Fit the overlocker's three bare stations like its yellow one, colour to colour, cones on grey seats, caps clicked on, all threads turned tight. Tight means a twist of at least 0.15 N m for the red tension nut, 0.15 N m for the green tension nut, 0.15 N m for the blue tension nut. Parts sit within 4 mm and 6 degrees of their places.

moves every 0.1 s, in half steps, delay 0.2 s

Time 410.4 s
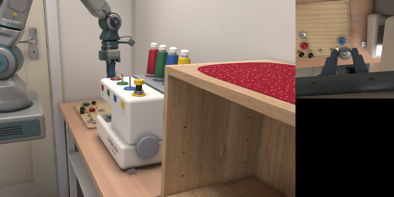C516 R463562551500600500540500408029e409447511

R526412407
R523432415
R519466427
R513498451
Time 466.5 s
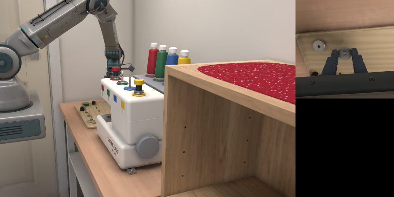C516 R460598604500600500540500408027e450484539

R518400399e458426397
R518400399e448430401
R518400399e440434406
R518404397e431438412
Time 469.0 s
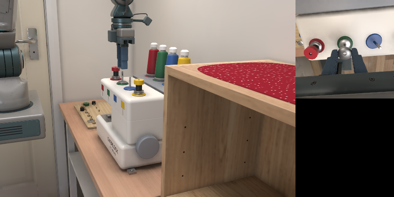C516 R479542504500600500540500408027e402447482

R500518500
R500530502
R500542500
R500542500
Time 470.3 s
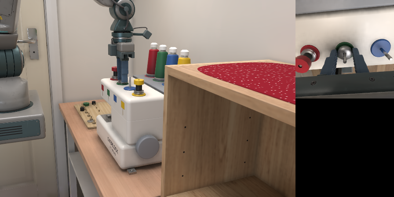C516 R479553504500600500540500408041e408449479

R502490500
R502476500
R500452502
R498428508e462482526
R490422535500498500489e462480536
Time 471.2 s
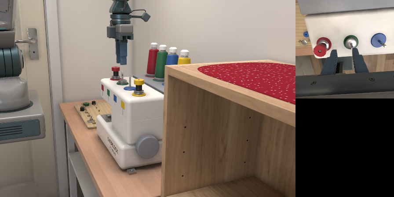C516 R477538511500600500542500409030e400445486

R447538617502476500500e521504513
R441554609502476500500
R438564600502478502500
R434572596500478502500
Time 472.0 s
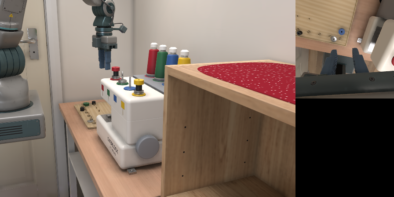C516 R455554554500600499567500426030e410447496

R431582584502478500500
R429582584500478500500
R431582584500478500500
R431584582500478500500
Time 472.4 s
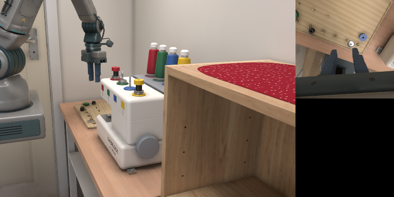C516 R439573572500600500579500439030e427455511

R437586576502478500500e539556607
R448584561502482500500e530556598
R463578542e519550581
R479562523e510538561
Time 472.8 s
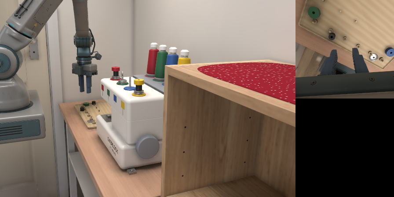C516 R428587586500600499587500450030e434463528

R491542509
R498524502
hold
R500502500
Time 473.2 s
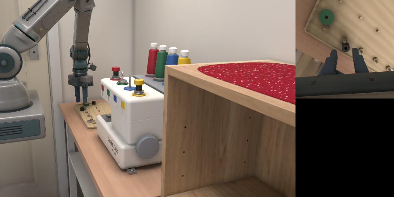C516 R422601592500600500589500454030e437471541

hold
hold
R502506498
R502514496
R502524496
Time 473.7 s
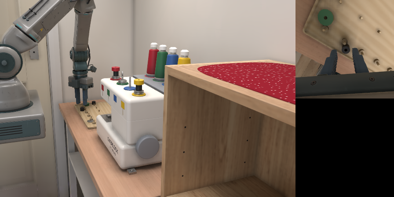C516 R422602592500600500589500454030e437472542

R502528498
R500526500
R500518500
R500508500
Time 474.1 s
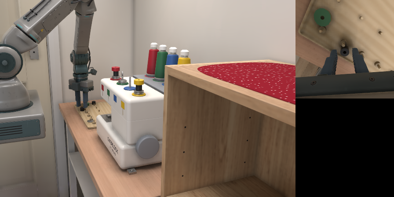C516 R423607591500600500589500454030e438475545

hold
hold
R500500500500500500470
hold
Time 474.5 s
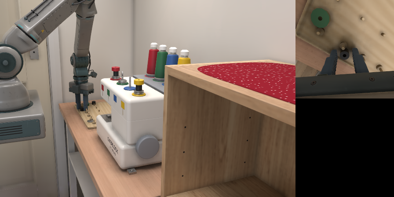C516 R423608591500600500589500454030e438475546

hold
hold
R500498500
R500482500
R500462498
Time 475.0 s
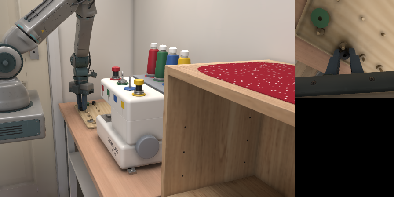C516 R423608592500600500589500454018e438475546

R504428494
R511404487e487448423
R528390470500502500500e480440401
R543394449500506500500e475440388
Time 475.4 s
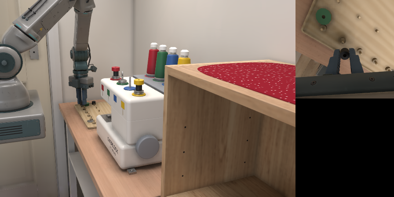C516 R423599591500600500589500454018e437471541

R559400428500510500500
R570408414498514502500
R578416407498514502500
R580422405500514500500e444464400
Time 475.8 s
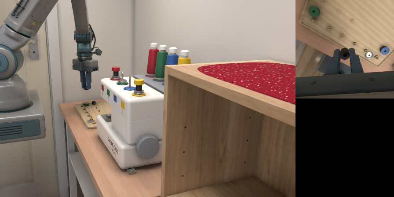C516 R434576578500600500586500449018e429456514

R582422403500514500500
R582422403500516500500
R580422403498516500500
R578424401498514500500e443484454
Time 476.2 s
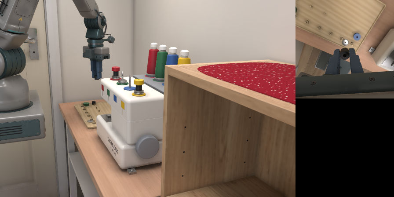C516 R448562562500600501581500442018e420451500

R577426399498514500500e450488459
R573430392500514500500e458492461
R565434386500514500500e462494468
R558442379500514500500e468498468
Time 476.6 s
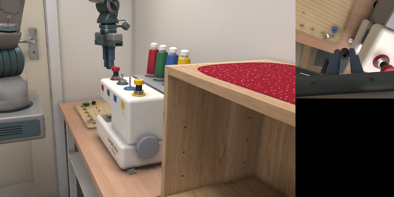C516 R464547542500600500575500434018e408447490

R550454375498514500500e472500468
R540468374498514500500e480502467
R529494392498510500500e492506463
R521520417
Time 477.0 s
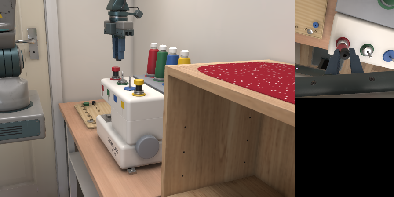C516 R475536518500600500568500427018e401447483

R513534455498502500500
R505530484
R500518500
hold
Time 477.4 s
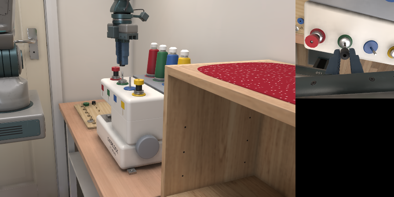C516 R479540504500600500565500424018e402449476

hold
hold
R500504500
R502510500
R502514500
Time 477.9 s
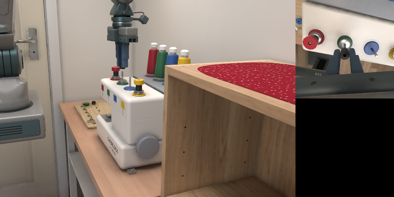C516 R479541504500600500565500424018e403449476

R500516500
R498526500
R500538500
R502538500
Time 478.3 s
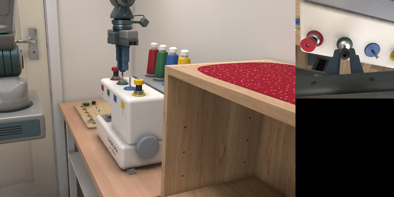C516 R479545504500600500565500424018e404450475

R500530500
R498516500
hold
R500502500
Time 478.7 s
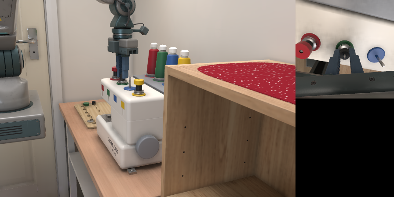C516 R479551504500600500565500424018e407451473

hold
hold
R500502500500500500512
hold
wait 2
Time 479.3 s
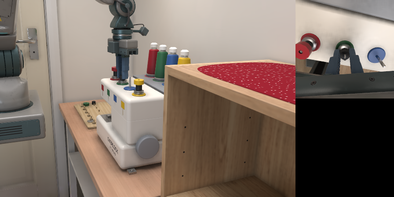C516 R479551504500600500565500424030e408451473

R500490500
R500474500
R497456516500500500511e479490513
R491442542e476486525
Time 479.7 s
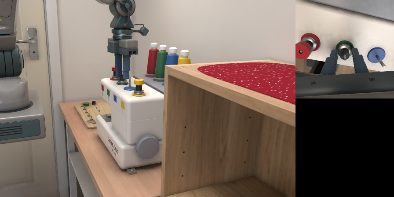C516 R479549504500600500565500424030e406450474

R483448579500496500500
R475468611500494500500
R466492632500494500500
R459508638502494500500
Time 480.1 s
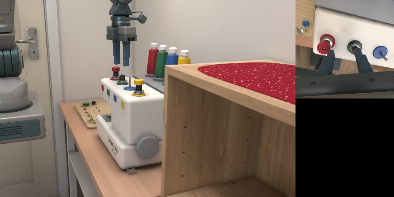C516 R476540514500600499567500425041e403448478

R453518635502494500500e530500538
R448530629502494500500e540506533
R444542623500494500500e546510535
R439552616500494500500
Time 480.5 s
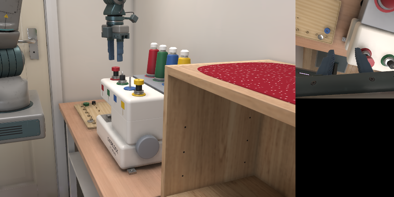C516 R467543544500600500570500428041e408447490

R435560612502494500500
R433566606502492500500
R431570604502492500500
R429570604500492500500e563534574
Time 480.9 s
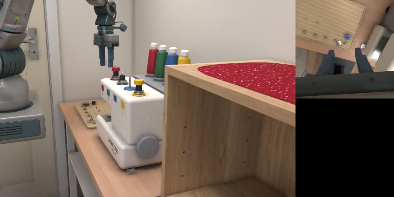C516 R454554566500600500573500432041e419450500

R429570604500494500500
R431568606502494500500
R431572604502494500500
R431574602502492500500
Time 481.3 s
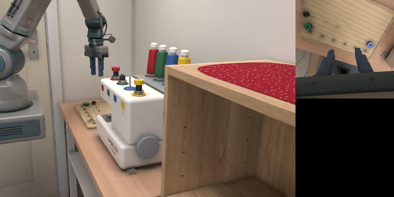C516 R442567584500600499576499434041e428456512

R436582592e529560610
R445592583500494500500
R458598561
R474594538
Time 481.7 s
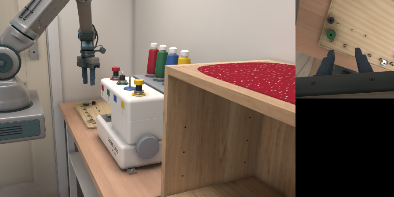C516 R428582604500600500578500438041e435466533

R487574517
R498550506
R500526502
hold
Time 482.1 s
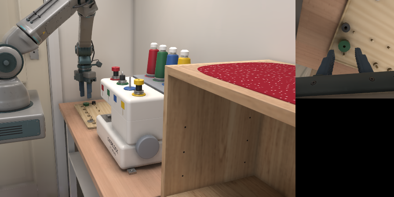C516 R424600611500600499579500439041e437478550

hold
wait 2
R500500500
Re479488509
Re457476519
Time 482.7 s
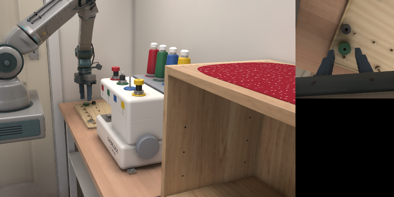C516 R424602611500600500579500439041e437479552

Re440468526
Re440472526
Re442476524
Re444480525
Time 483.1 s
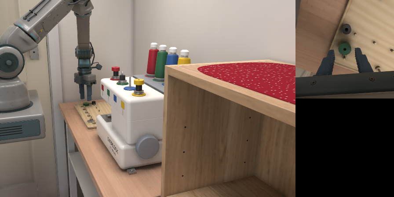C516 R423602611500600500579500439041e431476555

R502498500e446484523
Re453488519
hold
hold
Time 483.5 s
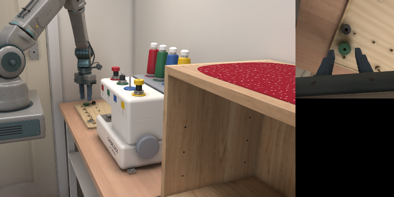C516 R424602611500600500579500439041e420472560

R500500500
hold
hold
R498508500
R498514500
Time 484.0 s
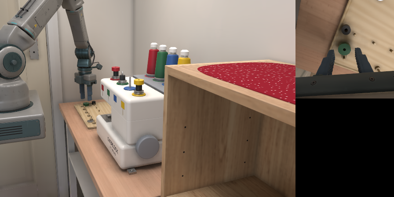C516 R424602611500600500579500439041e416471561

R500526500
R502530500
R500528498
R500518498
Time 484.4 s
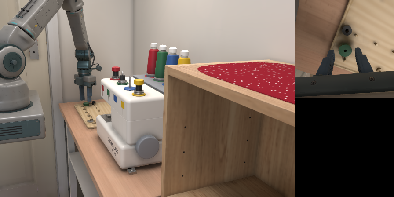C516 R423604611500600500579500439041e417473563

R500508498
R500504500
hold
hold
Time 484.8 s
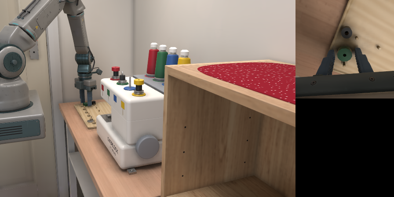C516 R424609611500600499579500439041e417475565

hold
R500500500502500500460
hold
hold
hold
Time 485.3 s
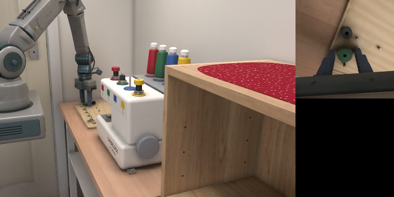C516 R424609611500600500579500439028e417475565

R500490500
R500474500
R504448492
R513422481
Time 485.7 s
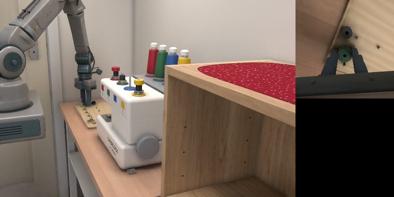C516 R423608611500600500579500439028e417475565

R529408458498488500500
R544408433498466500500
R558416413498448500500
R564420402500440500500
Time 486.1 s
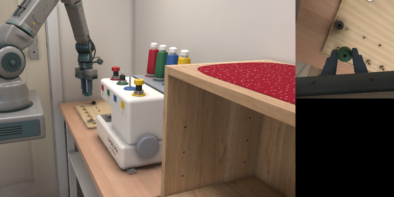C516 R428590604500600500585500447028e417463550

R567424398500438500500
R569426398498438500500
R569428398498438500500
R569428398498438500500
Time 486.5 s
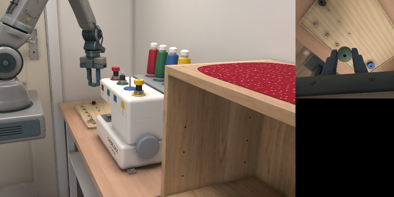C516 R442575584500600501599500485028e417453527

R569426398498438500500
R569426398498438500500
R567428396498436500500
R565430394500436500500
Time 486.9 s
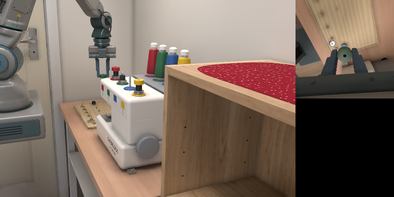C516 R455560564500600500596500527028e410447512

R561432392500436500500
R557434387498438500500
R552438381498438500500
R546444377498438500500
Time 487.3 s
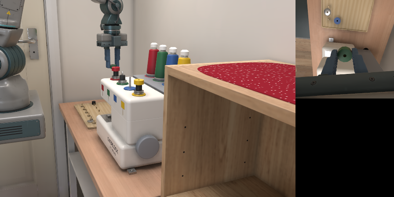C516 R468546543500600500576500565028e401444504

R538452374500436500500
R532462372498438500500
R523482383498450500500
R518508405498468500500
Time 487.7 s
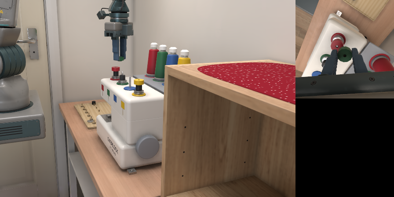C516 R475537521500600501547500588028e397443502

R512528439500484500500
R506532470
R502524492
hold
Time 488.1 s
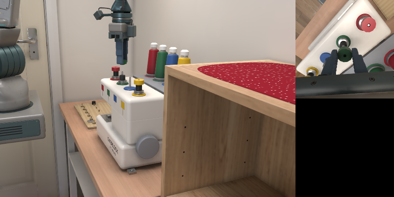C516 R479539504500600500528500596028e398444498

R500504502
hold
hold
R500504500
R500510500
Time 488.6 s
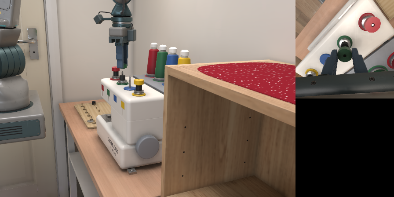C516 R479541504500600500528500596028e400444497

R500512500
R500512500
R500512500
R500516500
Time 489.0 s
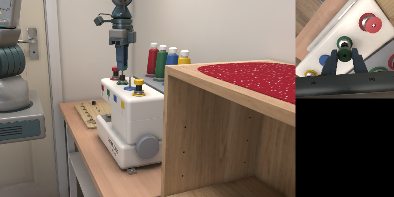C516 R479543504500600500528500596028e401444497

R500516500
R500514500
R500508500
hold
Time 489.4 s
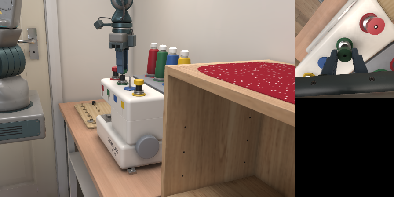C516 R479546504500600500528500596028e402445496

hold
R500504500500542500500
R500504500500586500500
R500504500500612500500
R500504500500614500500
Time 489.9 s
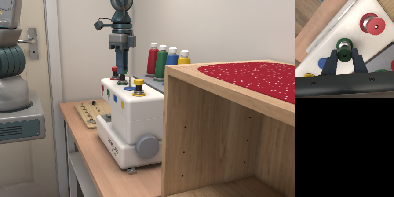C516 R479547504500600500536500593028e402445496

R500504500500614500500
R500504500500614500500
R500504500500614500500
R500504500500614498500
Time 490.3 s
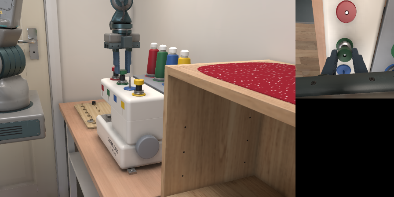C516 R479547504500600500590500543028e402445498

R500504500500614498500
R500504500500614500500
R500504500502614500500
R500504500502616500500
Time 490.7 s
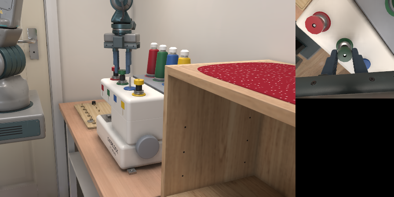C516 R479547504500600500591500458028e402445499

R498504500500616500500
R498502500500614500500
R498502500502614500500
R498502500502614500500
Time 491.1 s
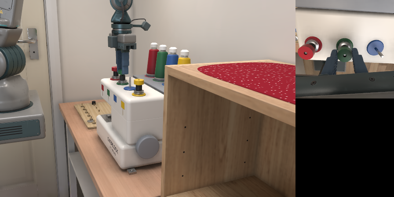C516 R479547504500600500535500406028e402445501

R498502500502614500500
R498502500502614500500
R498502502502614500500
R498502502502614500500
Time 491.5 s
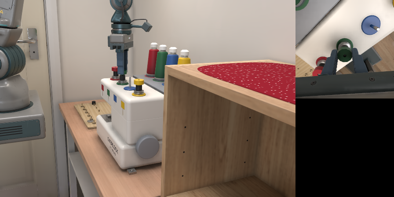C516 R479547504500600500460500408028e402445502

R498502502502614500500
R500502502502614500500
R500502502502614500500e500500496
R500502502500614500500
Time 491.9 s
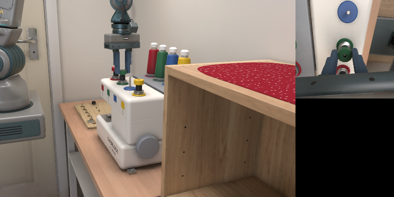C516 R479547504500600500407500463028e402445503

R500502502500614500500
R500502502500606500500
R500502502500570498500
R500502502500530498500
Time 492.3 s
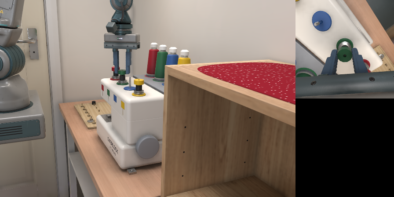C516 R479547504500600500405500530028e402445502

hold
hold
R500502502500500500511
hold
